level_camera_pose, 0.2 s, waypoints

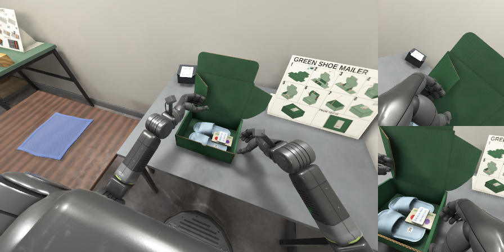R 205 525 318, -48 86 18, 39 3 92, 57, tips 14 12 125, 20 86 125, 4 82 125, -13 83 122, -27 85 109. L 57 440 464, 94 26 24, 24 0 -97, 35, tips 15 -22 124, 21 -71 126, 4 -73 126, -12 -72 122, -27 -74 109. Base. Head 20 51. Camera 625, -1 79 62, 100 1 0
R551631329452586518539503592057t500500500i500500500m500500500r500500500l500500500 L514610366594526524524500403035t500500500i500500500m500500500r500500500l500500500 B500500500 E500500

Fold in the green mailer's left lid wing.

R551635329453587515539506592060t498499499i497505500r500500499 L507609364594526523524499403035t500501500m500501500l500501500 E501499
